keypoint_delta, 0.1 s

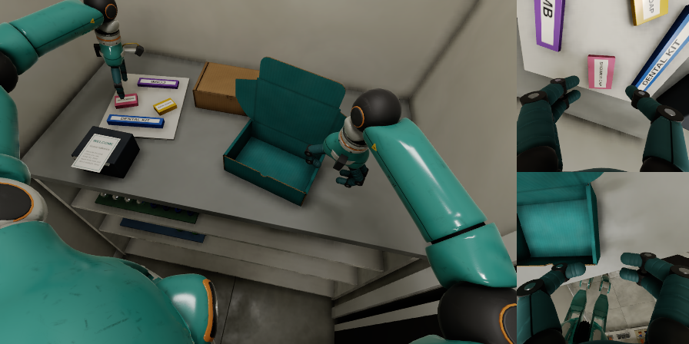R 204 515 349, -1 99 17, 89 8 -46, 44, tips 0 -31 130, 12 30 131, -12 30 131. L -394 582 695, -13 99 -4, 29 0 -96, 66, tips 0 42 146, 12 -41 147, -12 -41 147. Base. Camera 667, 6 83 55, 100 -7 0

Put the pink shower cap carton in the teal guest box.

R500500500t500500500i500500500m500501500 L499506500502499496499499505t500500500i500500500m500500500 B500500500
